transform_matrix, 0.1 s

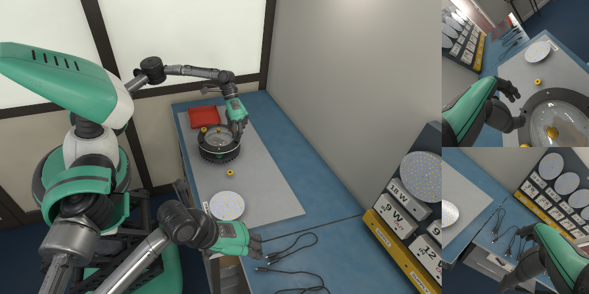R 387 -391 1017, 0 0 -100, 100 0 0, 96, tips 15 -12 123, 21 106 124, 4 106 125, -13 107 122, -28 104 102. L 560 122 945, 0 1 -100, -13 99 1, 34, tips 15 -22 125, 24 -71 125, 7 -71 125, -10 -40 66, -21 -39 60. Base. Camera 296 -664 1605, 19 72 -67, 96 -27 -1
right matrix: 0.001 1.000 0.000 0.387 1.000 -0.001 0.001 -0.391 0.001 0.000 -1.000 1.017; gripper: 0.096; thumb: 0.015 -0.012 0.123; index: 0.021 0.106 0.124; middle: 0.004 0.106 0.125; ring: -0.013 0.107 0.122; little: -0.028 0.104 0.102
left matrix: -0.991 -0.133 0.000 0.560 -0.133 0.991 0.008 0.122 -0.001 0.008 -1.000 0.945; gripper: 0.034; thumb: 0.015 -0.022 0.125; index: 0.024 -0.071 0.125; middle: 0.007 -0.071 0.125; ring: -0.010 -0.040 0.066; little: -0.021 -0.039 0.060
base: 0.000 0.000 0.000

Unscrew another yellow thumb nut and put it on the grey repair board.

right matrix: 0.000 1.000 -0.001 0.387 1.000 0.000 0.001 -0.391 0.001 -0.001 -1.000 1.017
left matrix: -0.973 0.232 0.003 0.571 0.232 0.973 0.008 0.147 -0.001 0.008 -1.000 0.945; thumb: 0.014 -0.021 0.124; middle: 0.006 -0.071 0.125
